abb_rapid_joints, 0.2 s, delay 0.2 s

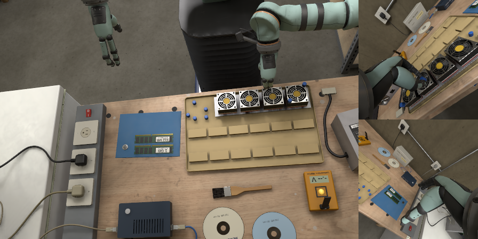R joints 121 86 -70 114 -118 108 -158, 446 -233 1245, 0 0 -100, 100 0 0, 81, tips 13 -10 103, 18 89 104, 3 90 105. L joints 72 59 -60 135 88 -119 131, 433 137 971, 1 0 -100, -100 -9 -1, 1, tips 13 -29 104, 13 -49 105, 5 -37 54. Torso joints 238. Camera 932 75 1900, -38 -20 -90, -3 98 -20
T_ROB_R: MoveAbsJ [120.5,86.2,-70.1,113.9,-118.3,107.7,-157.9], vmax, fine, tool0;
T_ROB_R: g_MoveTo 80.6;
T_ROB_R: Set_thumb [12.6,-10.3,103.3];
T_ROB_R: Set_index [17.8,89.0,104.3];
T_ROB_R: Set_middle [3.4,89.6,105.3];
T_ROB_L: MoveAbsJ [71.8,58.8,-60.1,135.0,87.7,-118.9,131.4], vmax, fine, tool0;
T_ROB_L: g_MoveTo 1.2;
T_ROB_L: Set_thumb [12.8,-29.2,104.0];
T_ROB_L: Set_index [13.3,-49.2,105.1];
T_ROB_L: Set_middle [5.5,-36.8,54.3];
Set_torso [238.3];

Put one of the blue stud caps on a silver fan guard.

T_ROB_R: MoveAbsJ [120.3,86.1,-70.2,113.8,-118.4,107.6,-157.9], vmax, fine, tool0;
T_ROB_L: MoveAbsJ [62.6,67.0,-55.1,137.3,81.5,-110.9,121.5], vmax, fine, tool0;
T_ROB_L: g_MoveTo 0.0;
T_ROB_L: Set_thumb [13.5,-34.8,102.4];
T_ROB_L: Set_index [13.7,-43.2,103.1];
T_ROB_L: Set_middle [5.4,-36.8,54.1];
